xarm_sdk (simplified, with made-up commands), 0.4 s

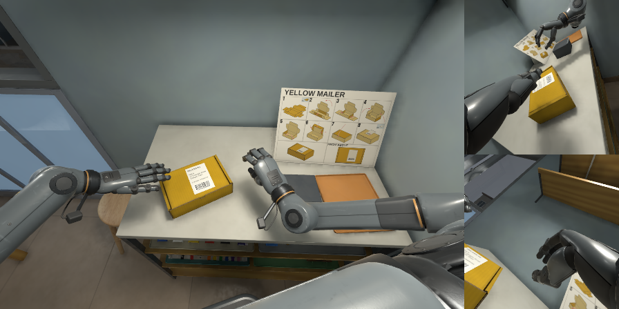R 484 -191 172, 80 13 -59, 58 11 81, 25, tips 17 26 124, 25 67 124, 6 67 125, -14 67 121. L 499 155 131, 3 -18 -98, -30 94 -19, 28, tips 58 -103 74, 33 -143 96, 6 -152 102, -22 -144 97. Base. Head -17 50. Camera 124 -22 693, 61 -19 -77, -29 -96 0
right.set_servo_cartesian([483.9, -191.0, 171.8, 125.9, 0.6, 99.5])
right.set_gripper_position(218)
right.move_thumb(16.8, 26.0, 123.9)
right.move_index(25.4, 67.2, 124.2)
right.move_middle(5.6, 67.0, 124.7)
right.move_ring(-14.4, 67.1, 120.9)
left.set_servo_cartesian([499.1, 155.0, 130.6, -169.3, -1.4, -162.8])
left.set_gripper_position(249)
left.move_thumb(58.4, -103.0, 74.3)
left.move_index(33.3, -142.8, 96.4)
left.move_middle(5.6, -152.4, 101.8)
left.move_ring(-21.8, -143.7, 97.4)
base.move(0.0, 0.0, 0.0)
head.move(-16.9, 50.1)

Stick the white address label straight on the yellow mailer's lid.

right.set_servo_cartesian([483.9, -190.9, 171.7, 125.9, 0.6, 99.5])
right.set_gripper_position(221)
right.move_thumb(16.6, 25.4, 123.5)
right.move_index(25.3, 67.2, 124.2)
right.move_middle(5.6, 67.1, 124.7)
right.move_ring(-14.0, 67.2, 120.8)
left.set_servo_cartesian([474.4, 217.4, 160.0, -169.6, -0.8, -160.8])
left.set_gripper_position(247)
left.move_thumb(58.0, -102.9, 74.1)
left.move_index(33.3, -142.7, 96.5)
left.move_middle(5.6, -152.8, 101.4)
left.move_ring(-21.7, -144.2, 97.0)
head.move(-16.8, 50.0)
